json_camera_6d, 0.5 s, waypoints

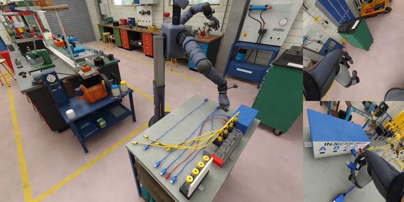R 598 74 1142, 11 81 58, -5 59 -81, 4, tips 19 35 106, 18 63 108, 6 44 63, -10 43 56, -22 42 51. L 579 -657 1307, 4 81 59, -98 15 -13, 13, tips 17 -27 106, 17 -67 107, 6 -43 74, -10 -40 66, -21 -39 60. Base. Camera 807, -4 -81 -59
{"right": {"position": [0.598, 0.074, 1.142], "rotation": [0.993, -0.053, -0.105, -0.053, 0.591, -0.805], "gripper": 0.004, "thumb": [0.019, 0.035, 0.106], "index": [0.018, 0.063, 0.108], "middle": [0.006, 0.044, 0.063], "ring": [-0.010, 0.043, 0.056], "little": [-0.022, 0.042, 0.051]}, "left": {"position": [0.579, -0.657, 1.307], "rotation": [0.191, 0.570, -0.799, -0.981, 0.146, -0.130], "gripper": 0.013, "thumb": [0.017, -0.027, 0.106], "index": [0.017, -0.067, 0.107], "middle": [0.006, -0.043, 0.074], "ring": [-0.010, -0.040, 0.066], "little": [-0.021, -0.039, 0.060]}, "base": [0.000, 0.000, 0.000]}

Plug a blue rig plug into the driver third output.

{"right": {"position": [0.608, 0.096, 1.142], "rotation": [0.808, 0.237, -0.539, -0.583, 0.452, -0.675], "gripper": 0.000, "thumb": [0.022, 0.063, 0.082], "index": [0.026, 0.030, 0.081], "middle": [0.006, 0.044, 0.063], "ring": [-0.011, 0.044, 0.055], "little": [-0.021, 0.041, 0.052]}, "left": {"position": [0.579, -0.657, 1.307], "rotation": [0.191, 0.570, -0.799, -0.981, 0.146, -0.130], "gripper": 0.013, "thumb": [0.017, -0.026, 0.106], "index": [0.017, -0.066, 0.108], "middle": [0.006, -0.043, 0.074], "ring": [-0.010, -0.040, 0.066], "little": [-0.021, -0.039, 0.060]}, "base": [0.000, 0.000, -0.001]}
